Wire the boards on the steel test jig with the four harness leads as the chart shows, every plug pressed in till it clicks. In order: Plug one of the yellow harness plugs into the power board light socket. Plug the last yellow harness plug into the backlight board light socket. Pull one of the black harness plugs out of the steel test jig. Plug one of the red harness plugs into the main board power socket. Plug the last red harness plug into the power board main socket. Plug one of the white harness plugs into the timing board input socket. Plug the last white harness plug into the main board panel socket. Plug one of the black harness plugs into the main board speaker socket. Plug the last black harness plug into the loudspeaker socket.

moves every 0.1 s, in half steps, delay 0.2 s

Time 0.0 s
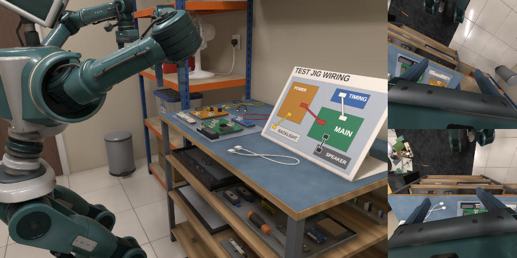C520 R478549478500600500437500577110e489507404 L432535550501600500437500577110e363493578

hold
B501500497
B504501490
B508503480
B512505470
B515505460
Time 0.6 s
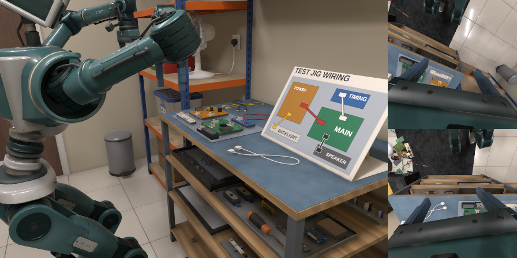C520 R479549477500600500438500579110e489507404 L434535550501600500438500579110e365493579

B518506451
B522507444
B525508437
B527508431
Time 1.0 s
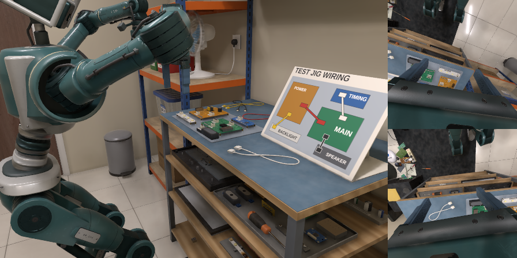C520 R484549469500600500449500586110e485507396 L449535547501600500449500586110e382493585

B528509426
B530509423
B531509421
B531509420
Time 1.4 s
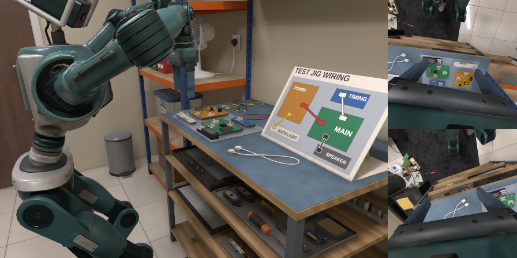C520 R490549456500600500468500595110e476507385 L472535540501600500468500595110e414493591

B530509421
B530509422
B529509426
B527508430
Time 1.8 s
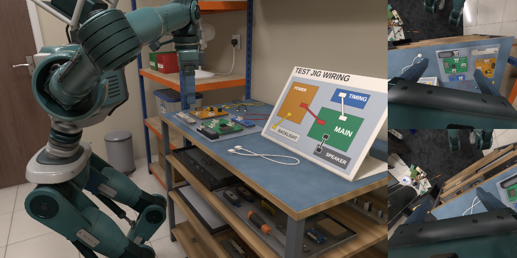C520 R494549440500600500492500600110e463507374 L496535526501600500492500600110e452493589

B525508436
B522507442
B519506450
B516505459
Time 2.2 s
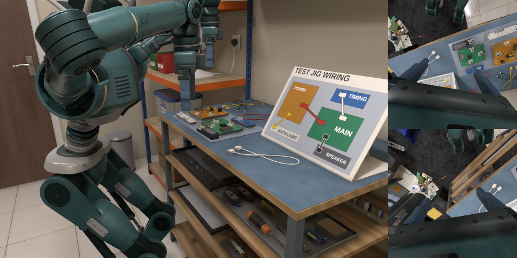C520 R494549425500600500513500599110e449507368 L514535509501600500513500599110e484493580

B512504468
B508503477
B505502487
hold
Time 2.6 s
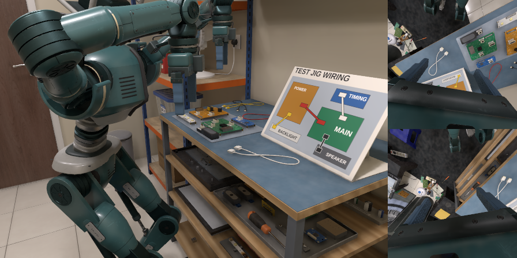C520 R492549417500600500524500597110e440507365 L522535498500600500524500597110e503493571

hold
hold
hold
hold
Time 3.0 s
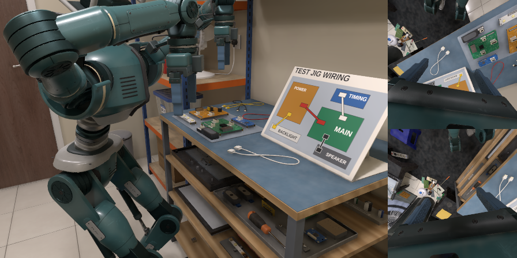C520 R492549416500600500526500597110e439507365 L523535497501600500526500597110e506493569

L503504510502492500489
L505510522504482500478
L507518539506470501500
L511526555508458503480
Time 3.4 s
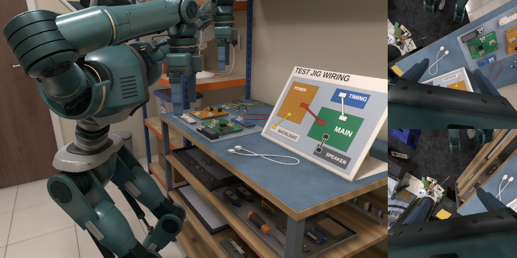C520 R492549416500600500526500597110e439507365 L523536498501600501522499598103e506494569

L517532571510446503500
L520536580512438501488e482514549
L518540586512434501500e478514549
L518540586512434503490e480520549
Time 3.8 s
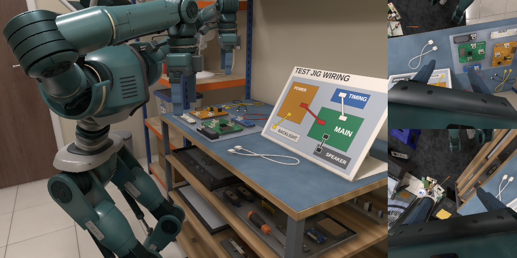C520 R492549416500600500526500597110e439507365 L526542511498600507487493599074e504496576

L521540588512434503500e482526549
L521538588510432501491e479528547
L519538588512434501500e479528545
L519538588512434501492e479528541
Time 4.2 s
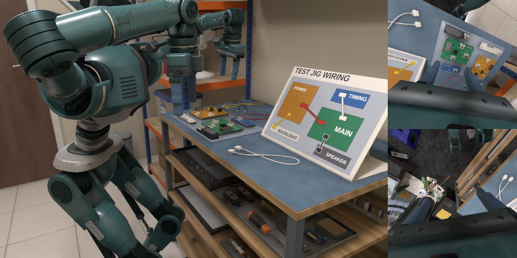C520 R492549416500600500526500597110e439507365 L531550530491599512441485579055e500501587

L519540588512434501500
L519538588512434501492
L517538589514434500500
L517538589514434500496
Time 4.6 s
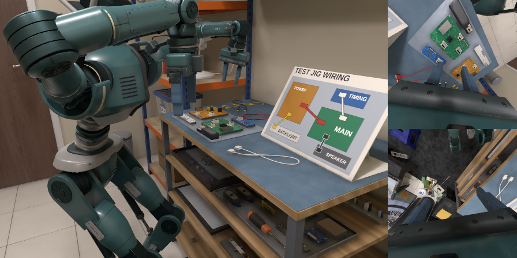C520 R492549416500600500526500597110e439507365 L535559549483598514410479539039e495507597

L515536589514434500500e481524524
L512536587514434500500
L512536585514436500500e485534522
L511536587514436500500
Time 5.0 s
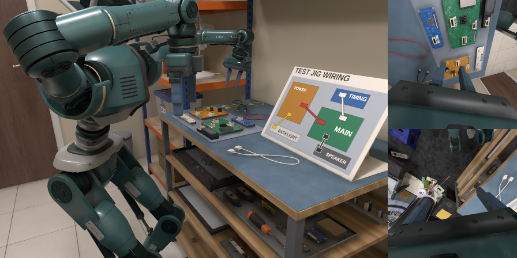C520 R492549416500600500526500597110e439507365 L538567569476596513403477489031e490514603

L509534588516434500500
L507534588516434500500e488532516
L504534586516436500500
L504534586514436500500
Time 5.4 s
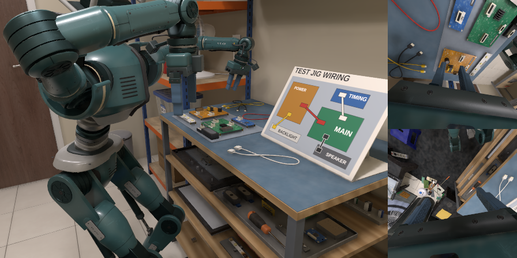C520 R492549416500600500526500597110e439507365 L541575588469595509422480441031e487521608

L502530584514436500500
L500530583514434500500
L498530581514434500500
L494530581514436500500
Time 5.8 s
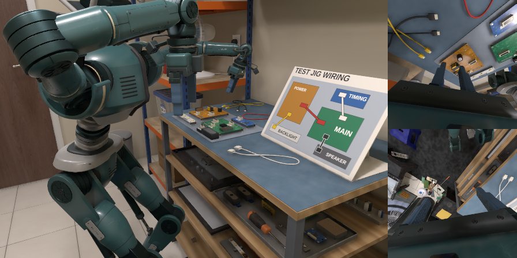C520 R492549416500600500526500597110e439507365 L541582606465594502460487409031e485526610

L491528580512436501500
L489526578510436501500e508518497
L490522570508442501500e509520493
L489518558508452501500e513512492
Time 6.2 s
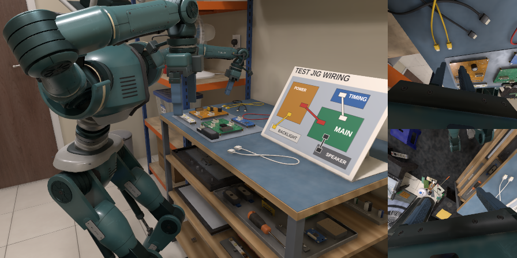C520 R492549416500600500526500597110e439507365 L540588624466594493509495401031e486528610

L493512539506466499500e511506495
L495508525504478500500
L497504512502490500500
L500502504
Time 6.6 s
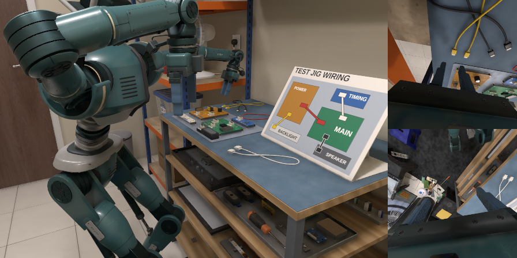C520 R492549416500600500526500597110e439507365 L538592635469594486541500409031e489531608

L500500500500500500500
L500500500
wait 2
L502510500
L502522498500502500500
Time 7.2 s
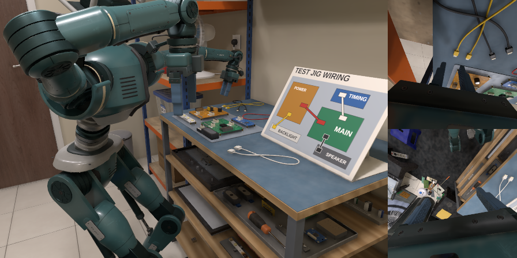C520 R492549416500600500526500597110e439507365 L538592636469594485543500410031e489532608

L503538496500504500500
L505550495500506500500
L503552496
L502546496500504500500
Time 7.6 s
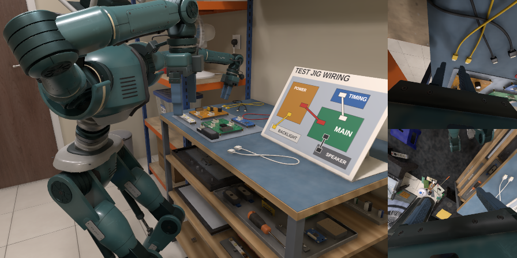C520 R492549416500600500526500597110e439507365 L538598636469594486541500409031e490533607

L500534498
L500522500
L500512500
L500508500
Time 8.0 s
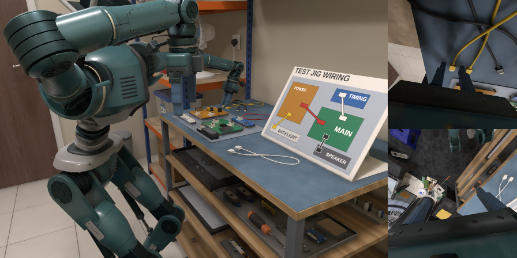C520 R492549416500600500526500597110e439507365 L538607635468594486539500408031e493537605

hold
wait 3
L500506500500500500469
L500504500
hold
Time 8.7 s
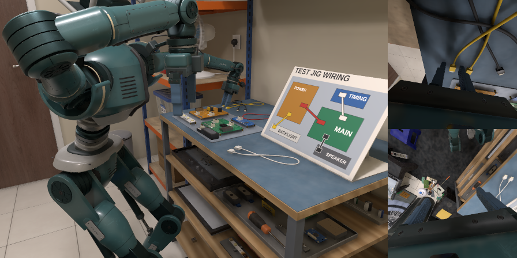C520 R492549416500600500526500597110e439507365 L538607635469594486539500408031e493538605

hold
hold
hold
hold
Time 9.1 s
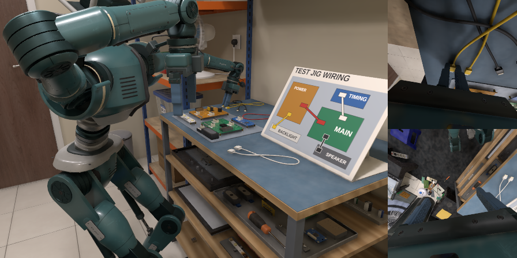C520 R492549416500600500526500597110e439507365 L539607635469594486539499408013e493538605

hold
L500496500
L501486494502498500500
L509468477500490498500
L519452457496484497500
L532440434494476497500
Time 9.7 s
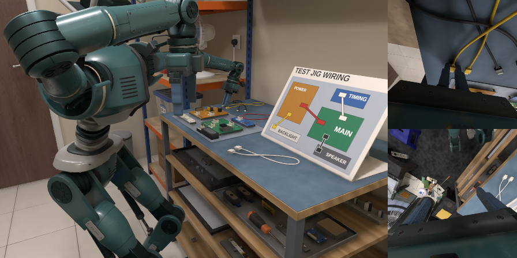C520 R492549417500600500526500597110e439507365 L539606634469594486540500408013e492537606

L544434414494466497500
L550434399494458497500
L553438391494454499500
L557448386496448500500
